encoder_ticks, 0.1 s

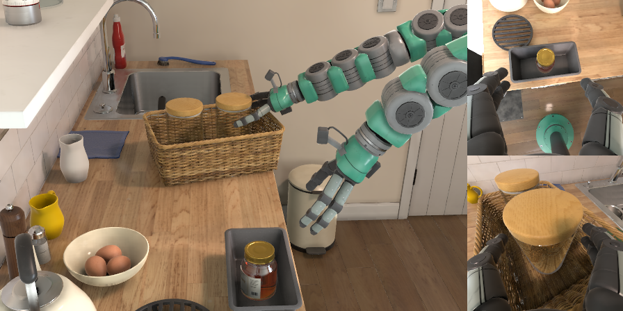R joints -2 8 27 24 30 -3 8, 817 -402 144, 90 -4 -44, -4 -100 0, 119, tips 0 -70 145, 12 66 147, -12 67 146. L joints -3 2 -1 25 3 13 90, 649 174 217, 57 -3 -82, -5 -100 0, 116, tips 0 67 146, 12 -66 146, -12 -66 146. Camera 717 1039 745, 8 -89 -45, -100 -9 0
2027,2136,2354,2322,2390,2014,2140,119,0,-70,145,12,66,147,-12,67,146,2014,2069,2034,2334,2080,2196,3069,116,0,67,146,12,-66,146,-12,-66,146

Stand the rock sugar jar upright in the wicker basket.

2094,2115,2337,2349,2403,2008,2141,119,0,-69,145,12,67,146,-12,68,146,2014,2069,2034,2334,2080,2196,3069,116,0,67,146,12,-66,146,-12,-65,147
